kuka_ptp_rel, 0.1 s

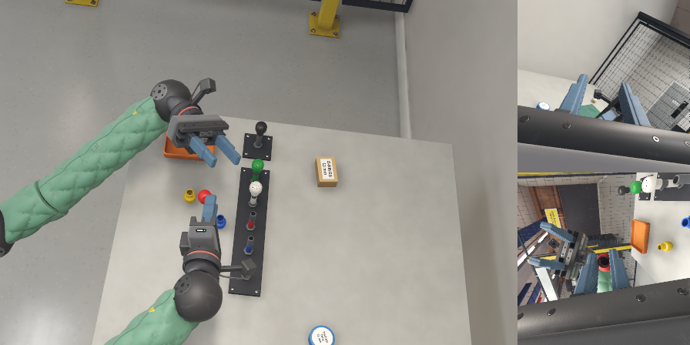R joints 48 -6 -29 73 -104 60 31, 925 284 211, 16 97 -19, 14 -22 -97, 17. L joints 40 8 20 84 -88 79 -33, 945 340 294, 47 -84 25, -84 -35 41, 46. Torso joints 696. Camera 858 -326 1350, 12 51 -85, 99 -7 10

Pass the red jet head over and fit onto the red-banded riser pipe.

R: PTP_REL {A1 -0.53, A2 -0.40, A3 1.07, A4 0.39, A5 0.38, A6 -1.17, A7 2.89}
R: GRIP(0.0)
L: PTP_REL {A1 -0.63, A2 -0.69, A3 -0.06, A4 0.87, A5 -0.19, A6 -0.91, A7 -0.31}
